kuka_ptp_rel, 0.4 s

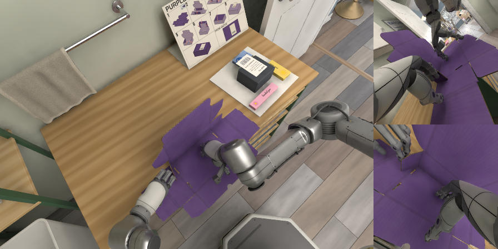R joints 44 29 -68 118 26 -96 81, 520 -25 829, -19 -2 -98, 98 5 -19, 104, tips 9 -10 133, 25 112 135, 6 111 135, -11 113 132. L joints 18 51 -34 116 77 -35 -42, 572 170 840, 35 -33 -88, -24 87 -43, 45, tips 13 -20 135, 25 -81 135, 6 -81 135, -11 -82 131. Torso joints 734. Base. Camera 365 145 1627, 40 -21 -89, -62 -78 -9

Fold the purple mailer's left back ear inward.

L: PTP_REL {A1 1.47, A2 -5.03, A3 -4.22, A4 4.84, A5 -19.84, A6 -7.95, A7 12.10}
L: GRIP(45.8)
L: SET_index({index_x -1.1, index_y -0.3, index_z 0.0})
